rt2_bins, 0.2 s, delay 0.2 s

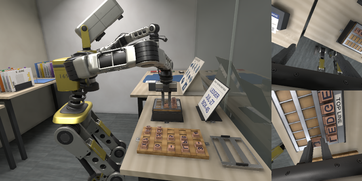R 456 -67 856, 0 0 -100, 97 -24 0, 21. L 447 276 1067, 0 0 -100, 0 -100 0, 110. Base. Camera 275 -892 1183, 2 96 -28, 100 -3 -5

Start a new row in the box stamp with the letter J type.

0 128 128 126 128 128 128 255 128 128 128 128 128 128 0 128 128 128
